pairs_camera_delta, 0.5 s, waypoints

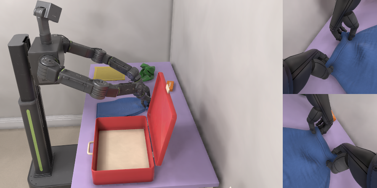R 26 90 1985, -8 88 47, 84 -20 50, 2, tips 15 40 99, 17 56 105, 3 54 104, -11 52 103, -23 54 92. L 17 32 2083, -8 85 52, -96 -21 20, 0, tips 15 -41 99, 18 -54 105, 3 -53 104, -10 -51 102, -23 -52 92. Base. Camera 1097, 0 -86 -51

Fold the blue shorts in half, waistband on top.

R: position x=-1 y=+5 z=-1 rotation rx=-0.3 ry=+0.0 rz=+0.3 grip=-2 thumb thumb_x=+2 thumb_y=+21 thumb_z=-12 index index_x=-1 index_y=-21 index_z=-7 middle middle_x=+1 middle_y=-11 middle_z=-4 ring ring_x=+0 ring_y=-4 ring_z=+0 little little_x=+0 little_y=-3 little_z=+0 | L: position x=-2 y=+2 z=+4 rotation rx=+0.0 ry=+0.2 rz=-0.5 thumb thumb_x=+3 thumb_y=-20 thumb_z=-12 index index_x=-1 index_y=+20 index_z=-8 middle middle_x=+1 middle_y=+9 middle_z=-3 ring ring_x=+0 ring_y=+3 ring_z=+0 little little_x=+0 little_y=+3 little_z=+0 | base forward=+0 left=+0 turn_left=+0.0
